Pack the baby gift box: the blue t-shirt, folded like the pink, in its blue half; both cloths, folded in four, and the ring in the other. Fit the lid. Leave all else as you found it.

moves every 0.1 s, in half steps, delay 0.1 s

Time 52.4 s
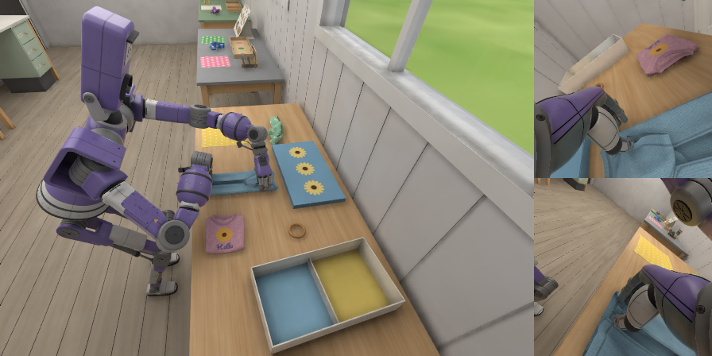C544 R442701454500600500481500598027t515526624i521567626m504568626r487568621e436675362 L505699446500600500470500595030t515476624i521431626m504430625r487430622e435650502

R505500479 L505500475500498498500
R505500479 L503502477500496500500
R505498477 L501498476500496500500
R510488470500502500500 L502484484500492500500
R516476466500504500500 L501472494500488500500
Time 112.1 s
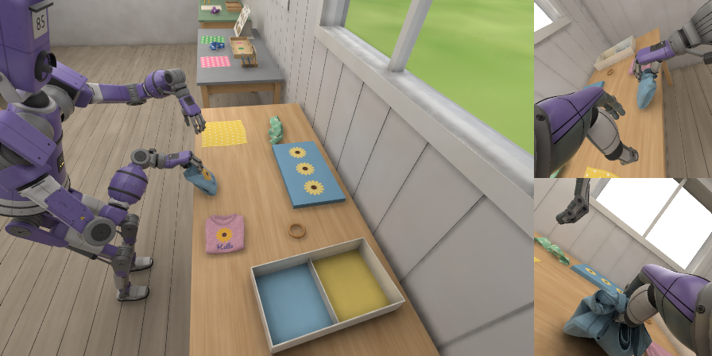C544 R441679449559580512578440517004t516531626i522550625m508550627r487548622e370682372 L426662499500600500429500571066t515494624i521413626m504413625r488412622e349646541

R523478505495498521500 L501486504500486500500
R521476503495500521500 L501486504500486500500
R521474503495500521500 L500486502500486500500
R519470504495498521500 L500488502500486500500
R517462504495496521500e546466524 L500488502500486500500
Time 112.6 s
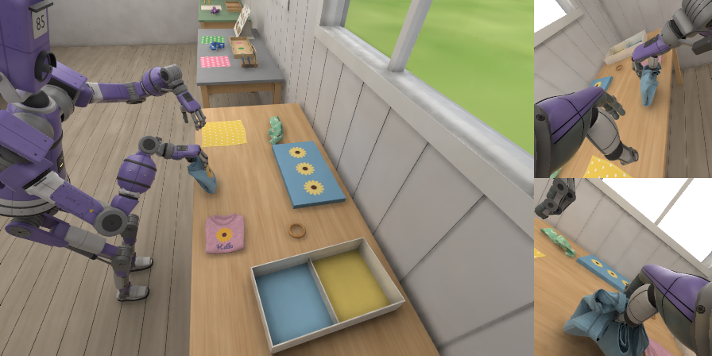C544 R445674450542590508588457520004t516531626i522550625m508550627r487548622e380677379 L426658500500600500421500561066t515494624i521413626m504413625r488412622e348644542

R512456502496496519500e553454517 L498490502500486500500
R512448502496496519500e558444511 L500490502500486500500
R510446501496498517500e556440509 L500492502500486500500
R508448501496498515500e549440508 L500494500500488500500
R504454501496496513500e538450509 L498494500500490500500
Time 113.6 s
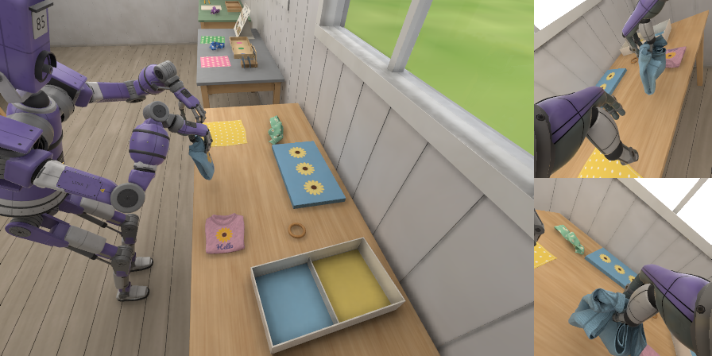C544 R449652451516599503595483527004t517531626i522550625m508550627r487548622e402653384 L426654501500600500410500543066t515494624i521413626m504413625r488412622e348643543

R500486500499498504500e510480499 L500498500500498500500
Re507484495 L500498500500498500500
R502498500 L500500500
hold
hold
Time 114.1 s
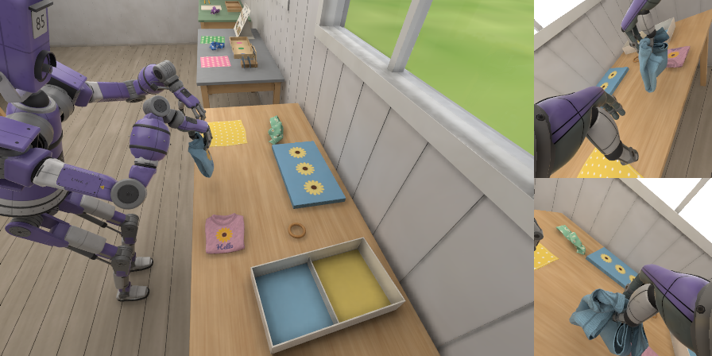C544 R449649451514599503595486528004t517531626i522550625m508550627r487547622e403649384 L426654501500600500409500541066t515494624i521413626m504413625r488412622e348643543

hold
hold
hold
hold
hold
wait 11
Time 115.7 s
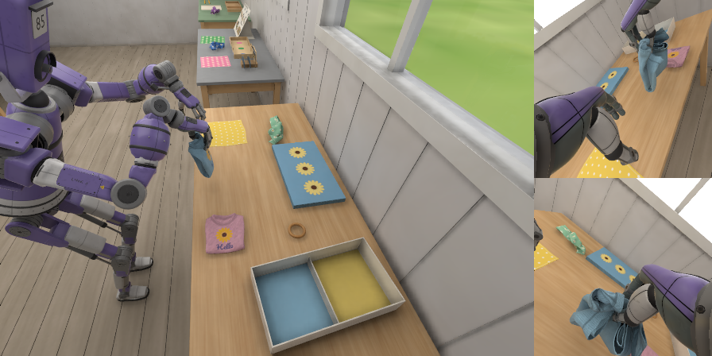C544 R449649451514599503595486528004t517531626i522550625m508550627r487547622e403649384 L426654501500600500409500541066t515494624i521413626m504413625r488412622e348643543

hold
hold
hold
hold
hold
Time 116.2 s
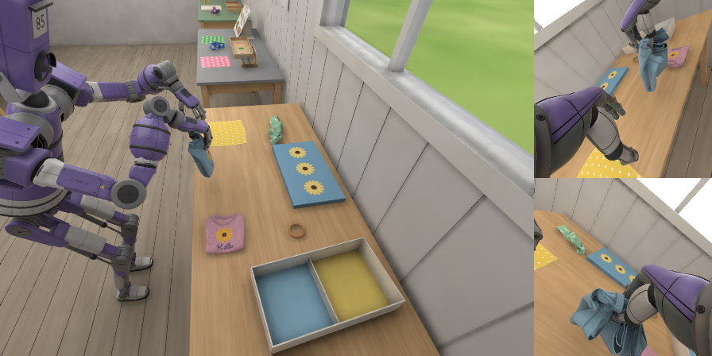C544 R449649451514599503595486528004t517531626i522550625m508550627r487547622e403649384 L426654501500600500409500541066t515494624i521413626m504413625r488412622e348643543

hold
hold
hold
hold
hold
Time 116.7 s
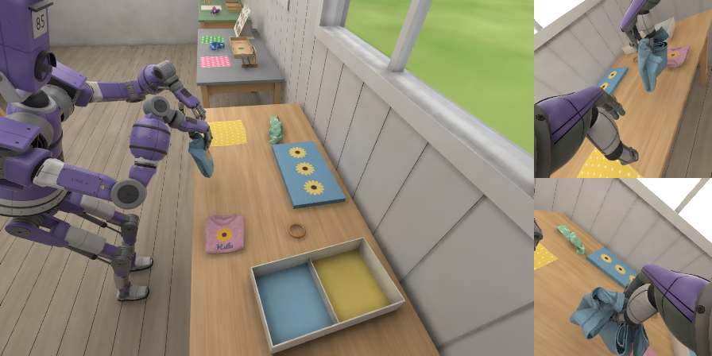C544 R449649451514599503595486528004t517531626i522550625m508550627r487547622e403649384 L426654501500600500409500541066t515494624i521413626m504413625r488412622e348643543

hold
hold
hold
hold
hold
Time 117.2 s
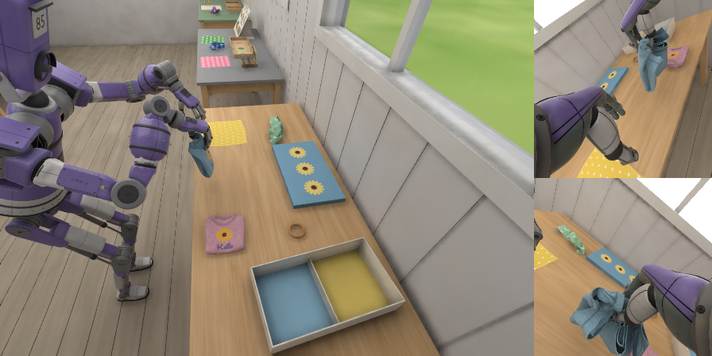C544 R449649451514599503595486528004t517531626i522550625m508550627r487547622e403649384 L426654501500600500409500541066t515494624i521413626m504413625r488412622e348643543

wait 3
B501499500
B502496500
B503493500
L502500498 B504490500
B505487500
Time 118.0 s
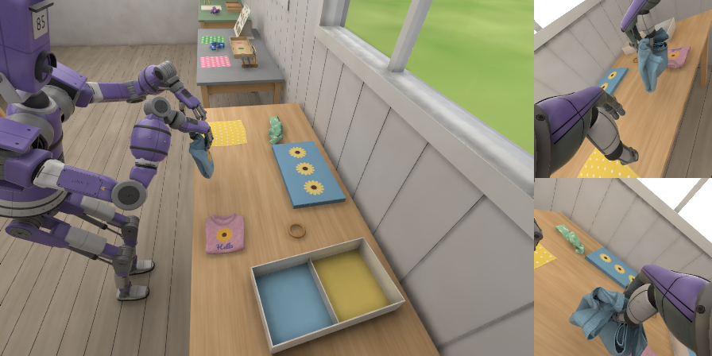C544 R450649449514599503595486528004t517531626i522550625m508550627r487547622e404649383 L427654499500600500409500541066t515494624i521413626m504413625r488412622e349643542

B507484500
B508481500
B509478500
B510476500
B512473500
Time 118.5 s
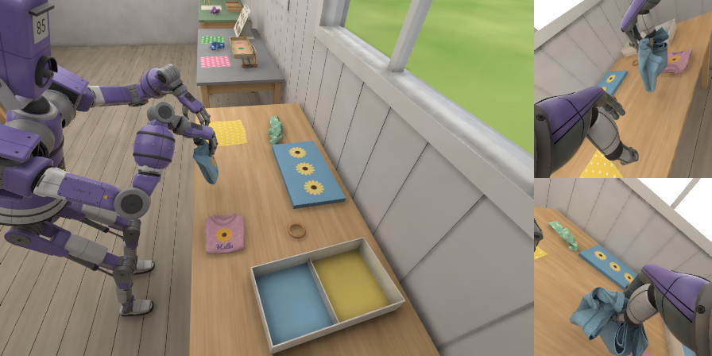C544 R456649441514599503595486528004t517531626i522550625m508550627r487547622e410649375 L433654490500600500409500541066t515494624i521413626m504413625r488412622e354643534

B512471500
B513468500
B514467500
B515465500
B515464500
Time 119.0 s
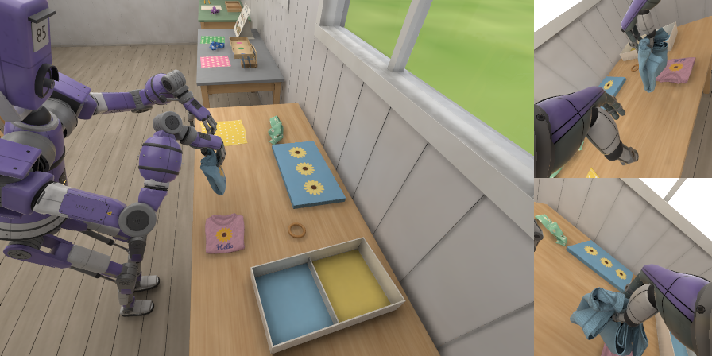C544 R466649426514599503595486528004t517531626i522550625m508550627r487547622e419649360 L442654476500600500409500541066t515494624i521413626m504413625r488412622e364643519

B516462500
B516461500
B516460501
B517460501
B517460500
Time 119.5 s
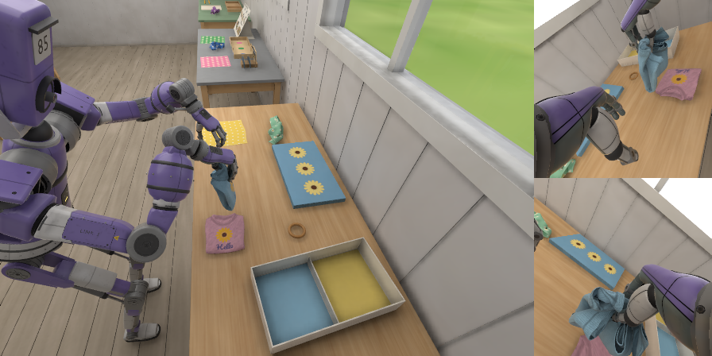C544 R478649407514599503595486528004t517531626i522550625m508550627r487547622e431649342 L455654457500600500409500541066t515494624i521413626m504413625r488412622e376643501

B517460500
B517459500
B517460500
B516461500
B516462500
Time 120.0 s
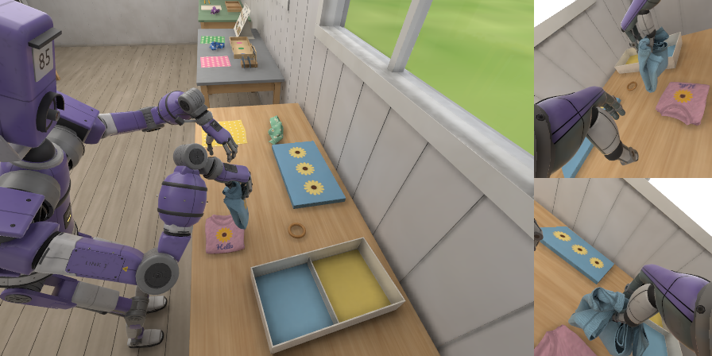C544 R491649388514599503595486528004t517531626i522550625m508550627r487547622e444649323 L468654438500600500409500541066t515494624i521413626m504413625r488412622e389643482

B516463500
B515464500
B514465500
B513467500
B513469500
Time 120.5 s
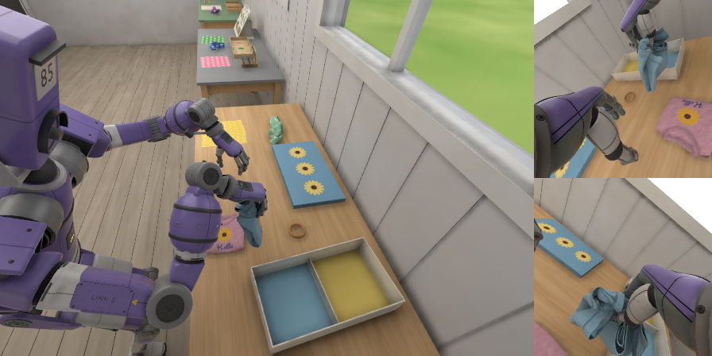C544 R503649371514599503595486528004t517531626i522550625m508550627r487547622e456649305 L479654421500600500409500541066t515494624i521413626m504413625r488412622e400643464

B512472500
B511475500
B510477500
B509480500
B507482500
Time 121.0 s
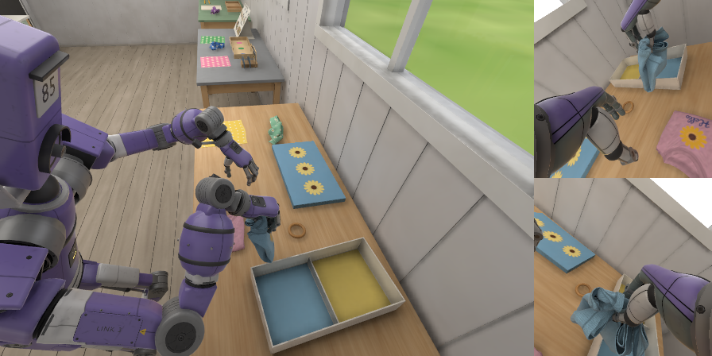C544 R511649358514599503595486528004t517531626i522550625m508550627r487547622e465649292 L487654408500600500409500541066t515494624i521413626m504413625r488412622e409643451

B506485500
B505488500
B504492500
B502495500
hold
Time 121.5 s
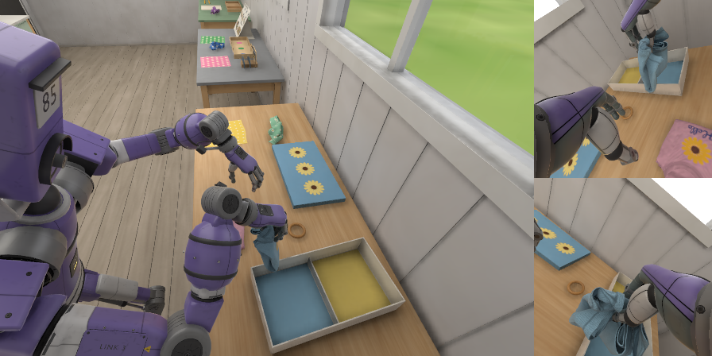C544 R515649352514599503595486528004t517531626i522550625m508550627r487547622e469649286 L492654402500600500409500541066t515494624i521413626m504413625r488412622e414643445

hold
hold
hold
hold
hold
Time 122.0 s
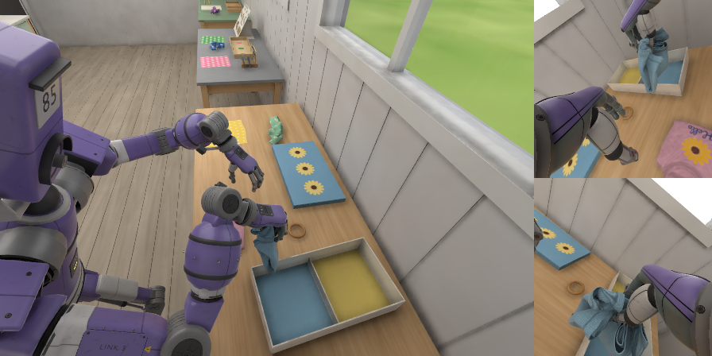C544 R515649352514599503595486528004t517531626i522550625m508550627r487547622e469649285 L491654402500600500409500541066t515494624i521413626m504413625r488412622e414643444

hold
hold
hold
hold
hold
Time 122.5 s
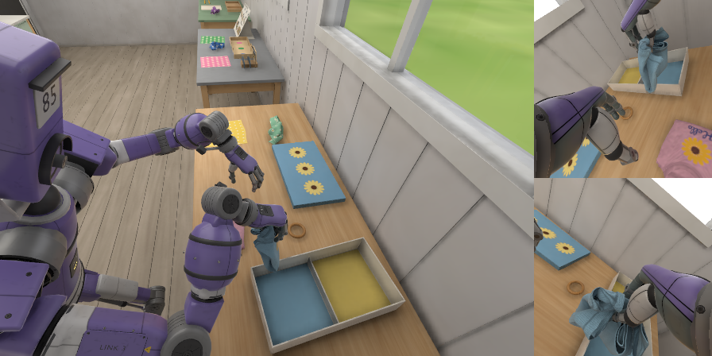C544 R515649352514599503595486528004t517531626i522550625m508550627r487547622e469649285 L491654402500600500409500541066t515494624i521413626m504413625r488412622e414643444

hold
hold
hold
hold
hold
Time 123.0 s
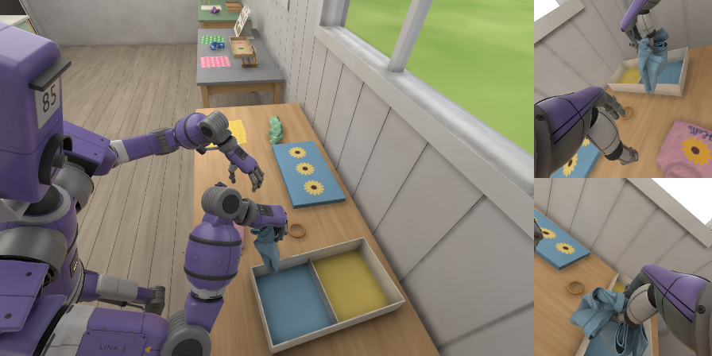C544 R515649352514599503595486528004t517531626i522550625m508550627r487547622e469649285 L491654402500600500409500541066t515494624i521413626m504413625r488412622e414643444

hold
hold
hold
hold
hold
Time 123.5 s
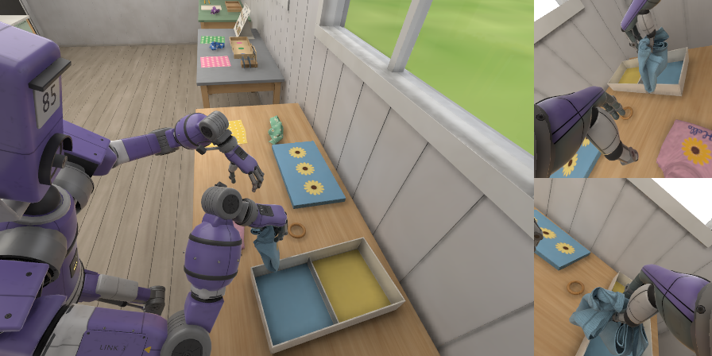C544 R515649352514599503595486528004t517531626i522550625m508550627r487547622e469649285 L491654402500600500409500541066t515494624i521413626m504413625r488412622e414643444

hold
hold
hold
R503500496 L502500498
R509500493 L505500495
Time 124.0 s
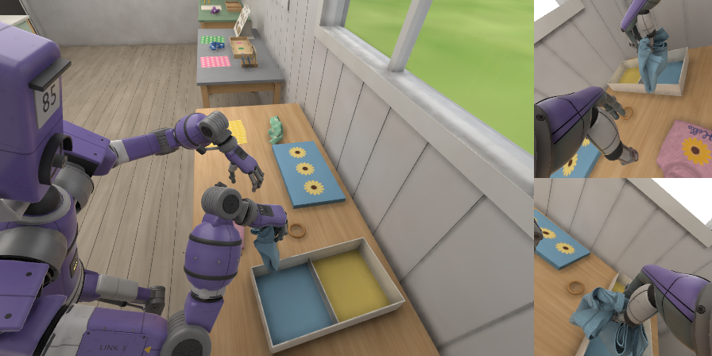C544 R515649352514599503595486528004t517531626i522550625m508550627r487547622e469649285 L491654402500600500409500541066t515494624i521413626m504413625r488412622e414643444

R516500486502500498500 L511500492500502500500
R524500481501500496500 L513500490
R529502476501500496500 L516500486500504500500
R535502473501500496500 L520500483500504500500
R539502471501500496500 L522500483500504500500
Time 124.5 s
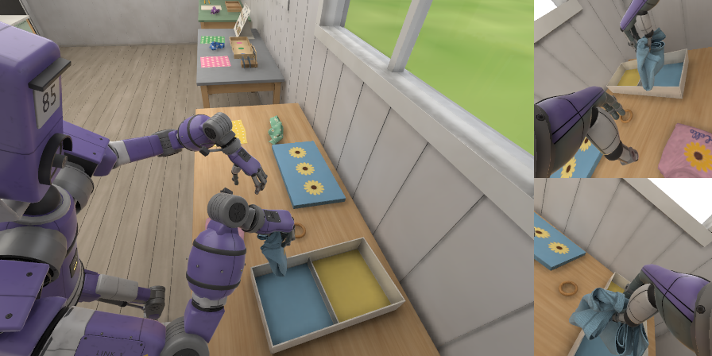C544 R521649348516599504595483528004t517531626i522550625m508550627r487547622e469649282 L495654399500600500410500543066t515494624i521413626m504413625r488412622e417643442

R539504471503498494500 L522500483
R540506469503498494500 L522500483500504500500
R540506469503500494500 L524500481500504500500
R540506469503500492500 L524498483500504500500
R541510470503500492500 L522500483500504500500
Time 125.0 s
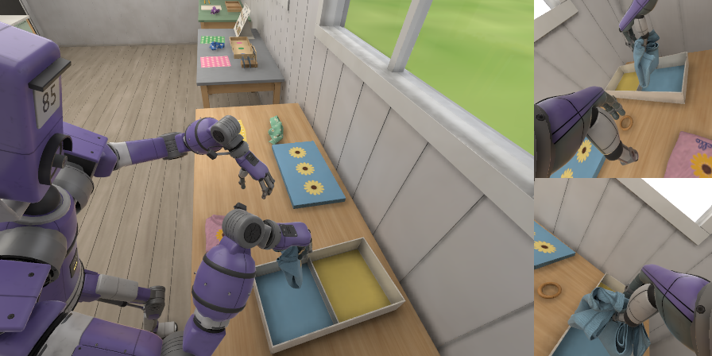C544 R532650339522597506593478528004t517531626i522550625m508550627r487547622e468650275 L501654395500600500411500546066t515494624i521413626m504413625r488412622e424643438

R543512472503498492500 L522500481500504498500
R541516476505498489500 L522500481500504498500
R540524479505500489500 L524500483500504500500
R534532483503500490500 L524500483500504500500
R527538488503500490500 L524500481500504500500
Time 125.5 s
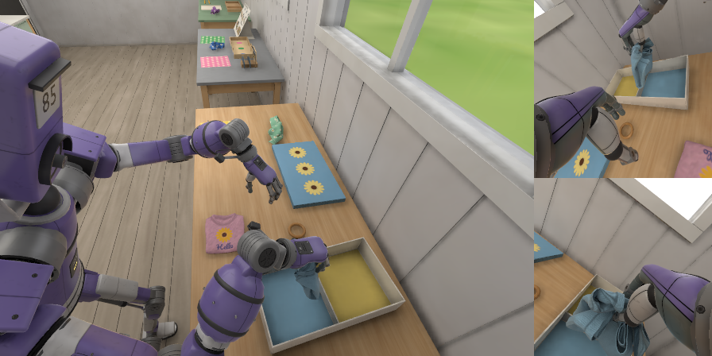C544 R543655333530595509591469528004t517531626i522550625m509550627r487548622e466652269 L507654390500600500413500549066t515494624i521413626m504413625r488412622e430643433

R519544493503500492500 L522500483500504500500
R512550496503500494500 L522498481
R506552499503500494500 L524500483502504498500
R502550500501500494500e480522488 L522500483
R500546500501500494500 L520500483500504500500
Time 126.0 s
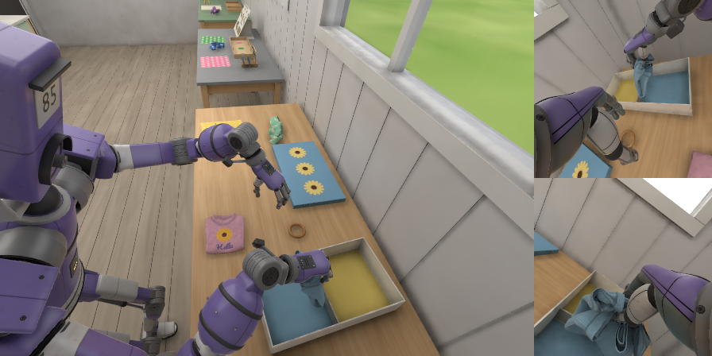C544 R547667332536593511589462527004t517531626i522550626m509550627r487548622e461659267 L513654385500600500415500552066t515494624i521413626m504413625r488412622e435642428

R498538500 L516500486
R498534500 L515500488500502500500
R500524500502500498500 L511500492
R500518500 L507500495500502500500
hold
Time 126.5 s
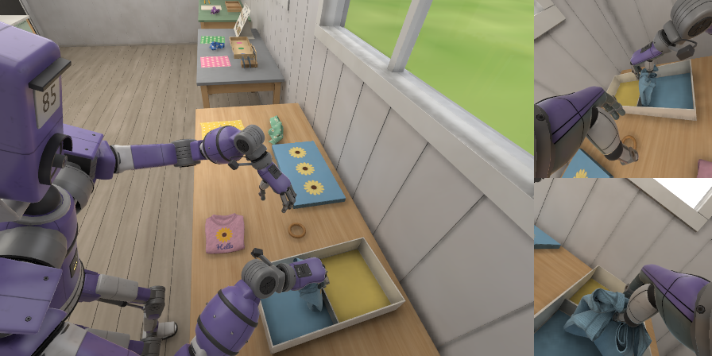C544 R547676332539591512587459527004t517531626i522550626m509550627r487548622e458663266 L517654382500600500416500554066t515494624i521413626m504413625r488412622e439640425

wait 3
R500500500
hold
hold
R498502500500500498500
R498504498
R498508498501500496500
R496510499501500494500
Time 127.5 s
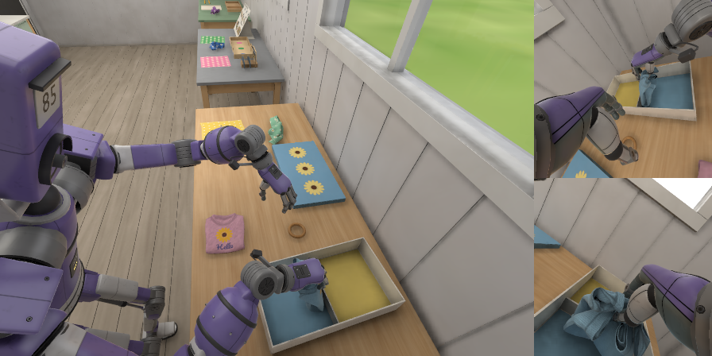C544 R547677332540591512587459527004t517531626i522550626m509550627r487548622e457664266 L517654382500600500416500554066t515494624i521413626m504413625r488412622e439640424

R494514497501500492500
R492514497503500492500
R485518496503500492500
R481518494503500492500
R479518493503500492500
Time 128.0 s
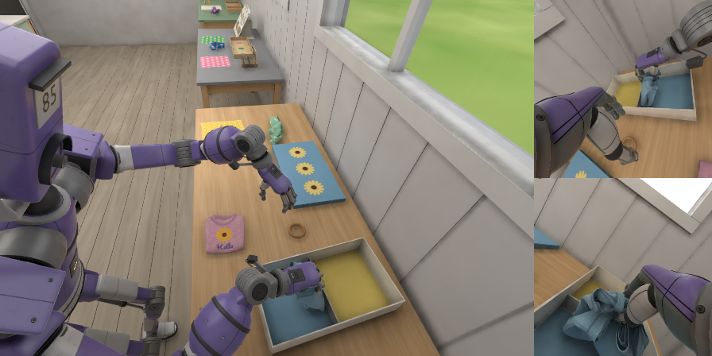C544 R545681331546588514584452526004t517531626i522550626m509551627r487548622e452668264 L517654382500600500416500554066t515494624i521413626m504413625r488412622e439640424

R477516493503500494500
R477514493501500494500
R477514493501500494500
R477516491503500494500
R477516493503500494500
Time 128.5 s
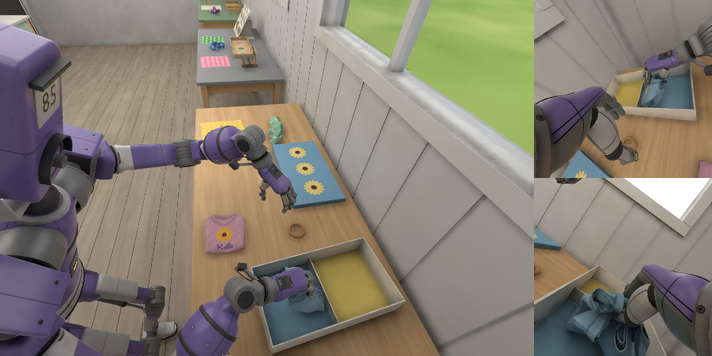C544 R539685329551585515581447525004t517531626i522551626m509551627r487548622e445673261 L517654382500600500416500554066t515494624i521413626m504413625r488412622e439640424

R477516493501500494500
R479518493
R479518493499500496500e480508486
R479520495
R481520494502500498500
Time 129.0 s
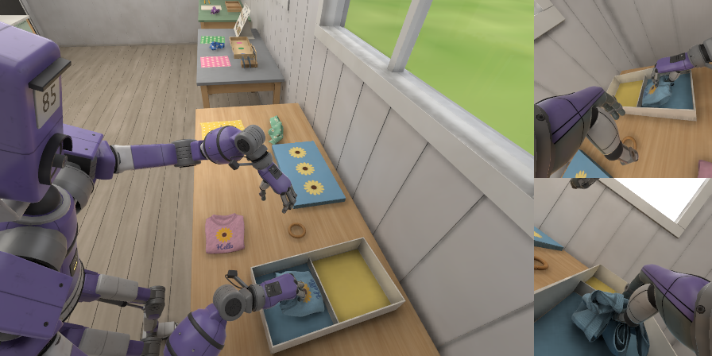C544 R533689327555582517578442524004t517532626i522551626m509551627r487548622e438676258 L517654382500600500416500554066t515494624i521413626m504413625r488412622e439640424

R483518494502500498500
R485516496501500496500
R488514498
R490510499
R494506499
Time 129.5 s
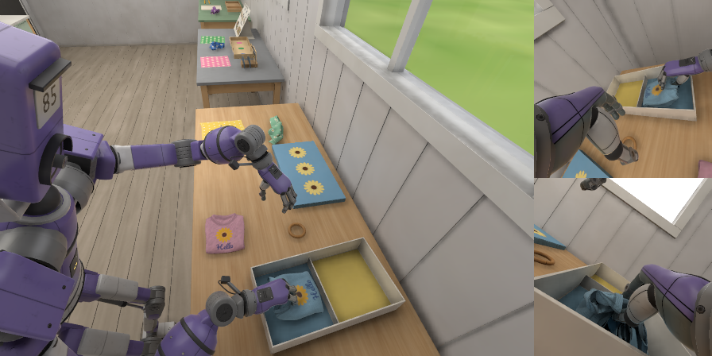C544 R529694326557580517577440523004t517532626i522551626m509551627r487548622e432679256 L517654382500600500416500554066t515494624i521413626m504413625r488412622e439640424

hold
hold
hold
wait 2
R502500500499500506500t502533486i497483492m496489493r500502500
R502502500496500513500t500516495i498499499m496501497r500507500
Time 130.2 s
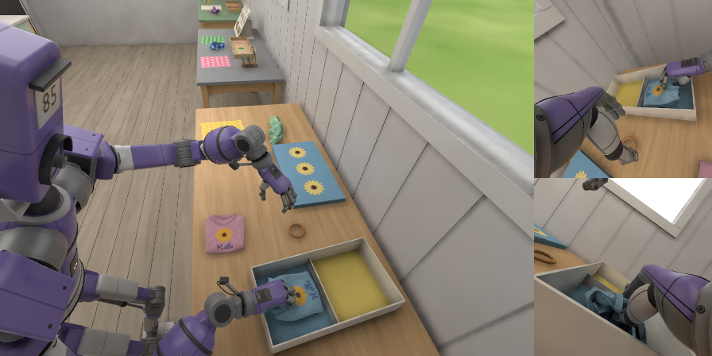C544 R528694326557580517577441523004t517532626i522551626m508551627r487548622e431679256 L517654382500600500416500554066t515494624i521413626m504413625r488412622e439640424

R502502500494500517500t498495499i499515500m497516499r499521500
R502500500494500519500t499487500i500517500m500519500r499523500
R502498500494500519500t499485499i500519498m500515498r501516500
R502500500494500519500i500512499m500510499r501508499
R502502500494500519500t500498499i500505499m500504499
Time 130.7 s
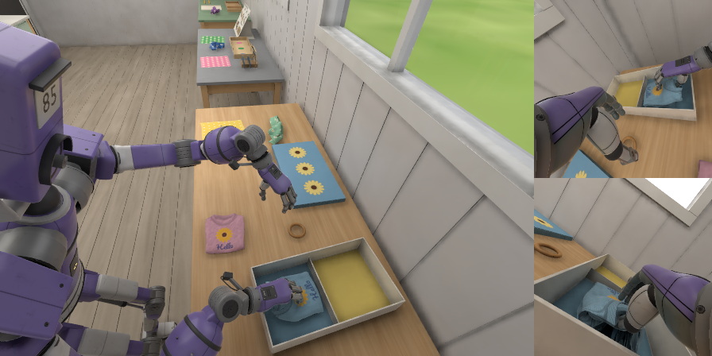C544 R528695326543589513585455526035t515520625i521571625m504570625r487572622e438676256 L517654382500600500416500554066t515494624i521413626m504413625r488412622e439640424

R502500500494500519500t500501500
R502500502494500517500i500499500
R502500502494500517500
R500500500494500517500
R498498498496498513500e520484499
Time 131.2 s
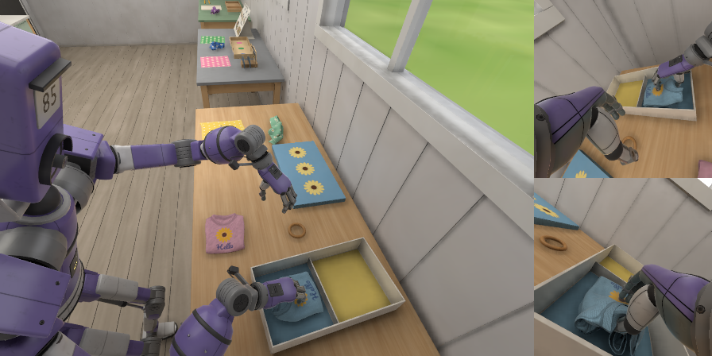C544 R528696326528596509591471528038t515520624i521574625m504573625r487574621e444672257 L517654382500600500416500554066t515494624i521413626m504413625r488412622e439640424

R496496499497498510500
R496496499497500510500
R494494499495500511500
R492494499495500511500
R490492497497500510500
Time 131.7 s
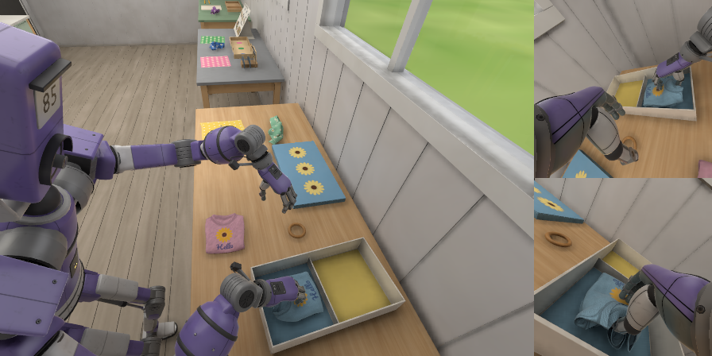C544 R526695325518598505594481529038t515520624i521573625m504573625r487574621e448669258 L517654382500600500416500554066t515494624i521413626m504413625r488412622e439640424

R492492497497500508500
R492492497497500508500
R490494497497500508500
R492492497497500508500
R492492497497500508500
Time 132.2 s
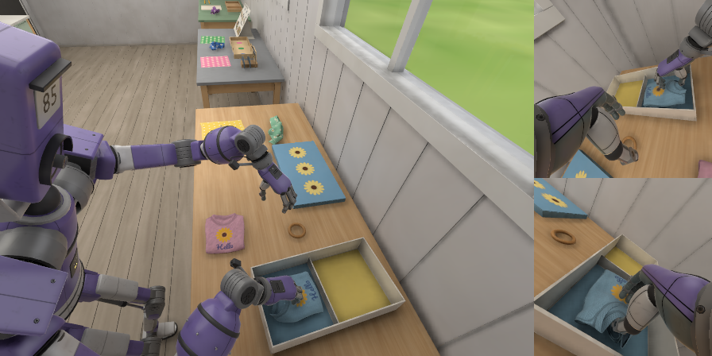C544 R523693324510599503595489530038t515520624i521573625m504573625r487574621e450667258 L517654382500600500416500554066t515494624i521413626m504413625r488412622e439640424

R492492497497500510500
R492492497497500508500
R494484497499500506500
R494474499
R496470499
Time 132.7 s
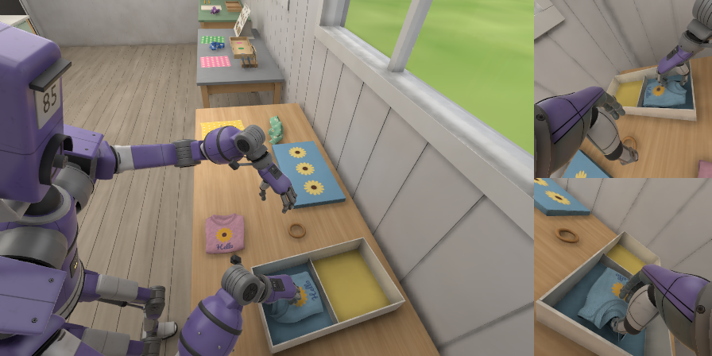C544 R521690324503600501595497530038t515520624i521573625m504573625r487574621e452666258 L517654382500600500416500554066t515494624i521413626m504413625r488412622e439640424

R496470499
R498464498
R500456500
R500454502
R500456500
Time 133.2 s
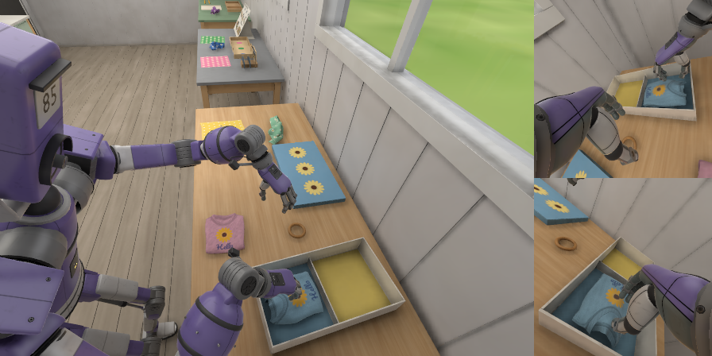C544 R520680323503600501595497530038t515520624i521573625m504573625r487574621e455663259 L517654382500600500416500554066t515494624i521413626m504413625r488412622e439640424

R500474500
R500490500
hold
hold
hold
R504520501499500504500t500502500i500499500m500498500r500498500
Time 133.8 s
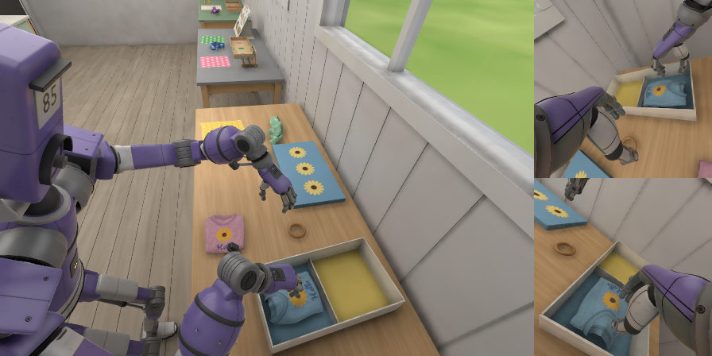C544 R520675323503600501595497530038t515520624i521573625m504573625r487574621e457660259 L517654382500600500416500554066t515494624i521413626m504413625r488412622e439640424

R506540503497500508500t500505500i500493500m500496500r500495500
R509550505496500513500i500491500
R509548505496500513500t500504500i500496500m500496500r500495500
R509546505495500511500t500504500i500497500m500496500r500495500
R506546503497500510500m500496500
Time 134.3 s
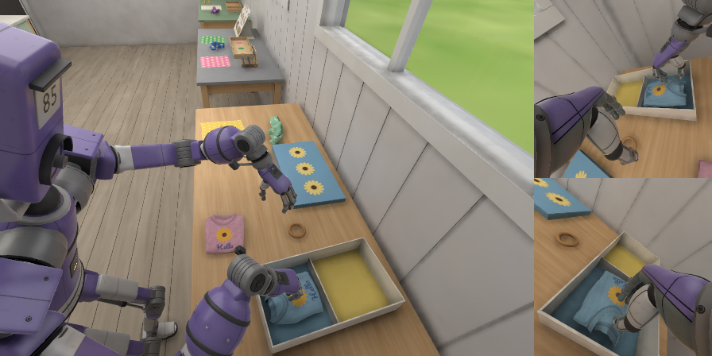C544 R522684324495600499595505530027t515525624i521566625m504569625r487569621e457662262 L517654382500600500416500554066t515494624i521413626m504413625r488412622e439640424

R504538501497502508500t500500499i500501500m500501500
R502530502499500506500t501508498i500496499m500499499
R502528502499500504500t500501500i500499500m500498500
R502526500499500504500t500504500i500498500m500499500e500500500
R500520500t501513496i500493498m500496499r500496500
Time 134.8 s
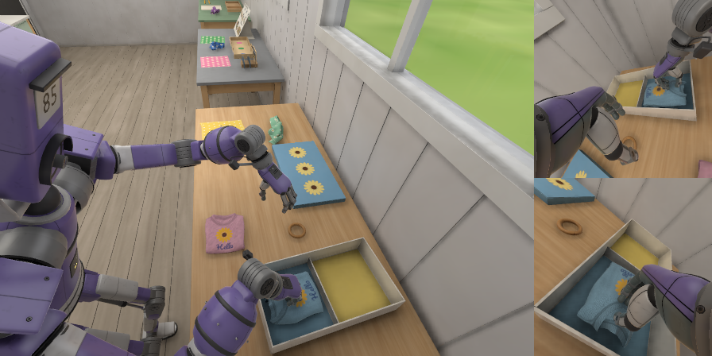C544 R523694325488599496595513529018t516531623i521563625m504566624r487565621e457663265 L517654382500600500416500554066t515494624i521413626m504413625r488412622e439640424

R500512498t499499501i500501501m500499501r501500500
R500510500t500501500i500499500m500499500r500496500
R500510500t499492502i500504501m500501501r500502500
R500510500t500495501
R500510498
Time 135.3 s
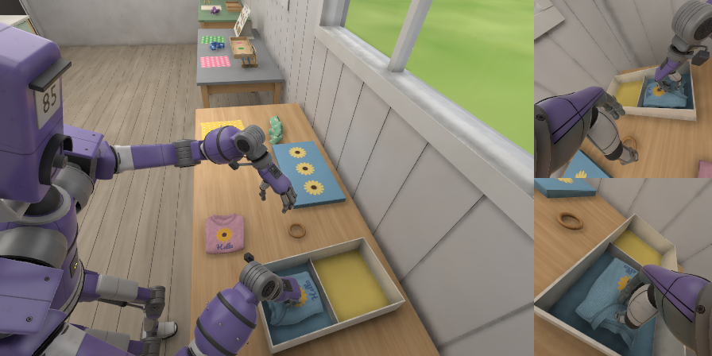C544 R523698325487599496595514529014t515533623i521562625m504563625r487562621e457664265 L517654382500600500416500554066t515494624i521413626m504413625r488412622e439640424

R500510500
R500508500
R498506500
R500502500
R500492500m500501500
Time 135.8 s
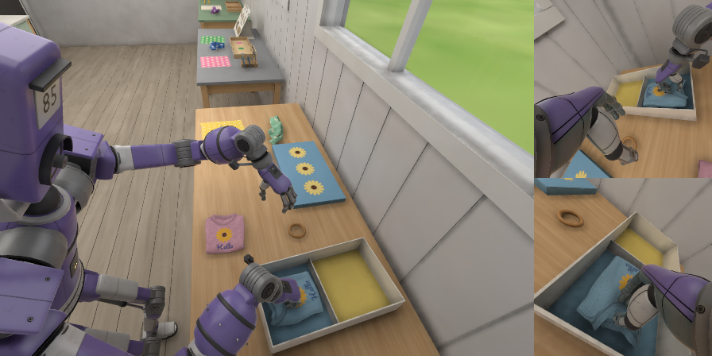C544 R522700325487599496595514529019t515529624i521564625m504564625r487565621e456664265 L517654382500600500416500554066t515494624i521413626m504413625r488412622e439640424

R500482500
R500478500
R500476500
R500476500
R500474500
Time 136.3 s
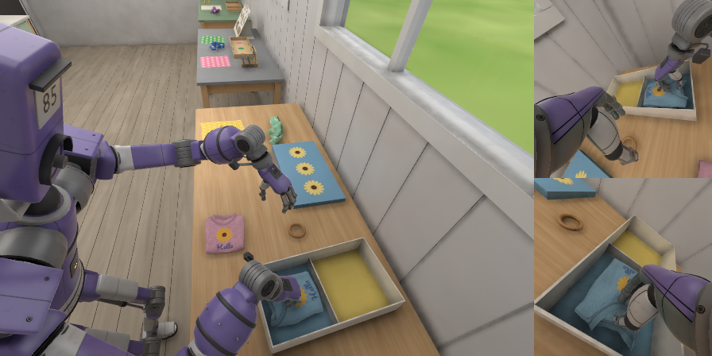C544 R522696325487599496595514529020t515529624i521564625m504565625r487565621e457663265 L517654382500600500416500554066t515494624i521413626m504413625r488412622e439640424

R498464498501500496500
R496452499503500490500
R494448497504500487500
R492444497504500487500
R492446497503500490500
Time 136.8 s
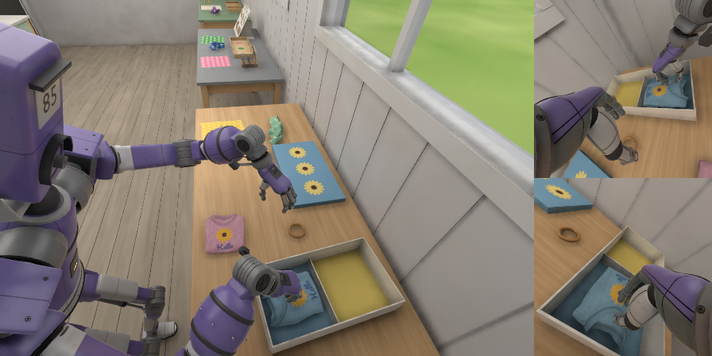C544 R522685324493600498595507529020t515529624i521564625m504565625r487565621e458661263 L517654382500600500416500554066t515494624i521413626m504413625r488412622e439640424

R494450499503500490500
R496468501
hold
hold
hold
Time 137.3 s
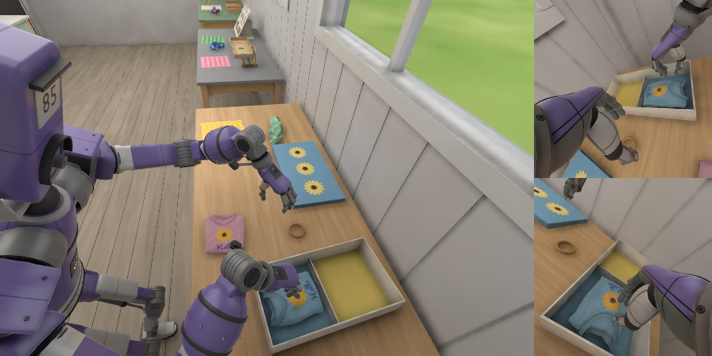C544 R521675324500600500596500529020t515529624i521564625m504565625r487565621e459660261 L517654382500600500416500554066t515494624i521413626m504413625r488412622e439640424

hold
B500502500
B500504500
B500505500
B500507500
B499508500
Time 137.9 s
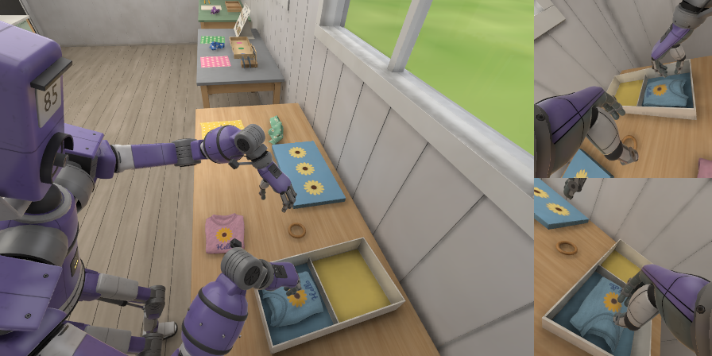C544 R520675325500600500596500530020t515529624i521564625m504565625r487565621e458660262 L517654383500600500416500554066t515494624i521413626m504413625r488412622e439640426

B499510500
B499512500
B500514500
B500515500
B499517500
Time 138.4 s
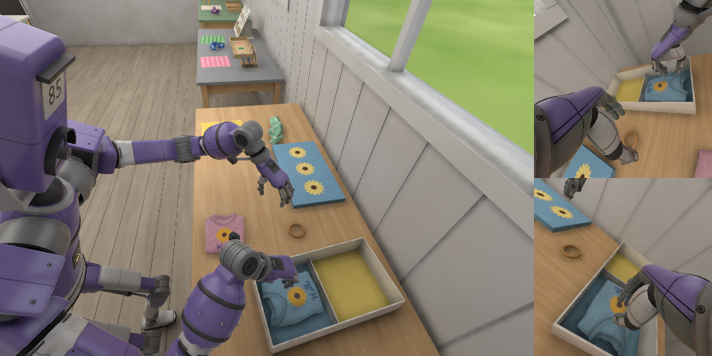C544 R519675331500600500596500530020t515529624i521564625m504565625r487565621e457660268 L515654388500600500416500554066t515494624i521413626m504413625r488412622e438640431

B499519500
B499520499
B499521499
B499523500
B499525500
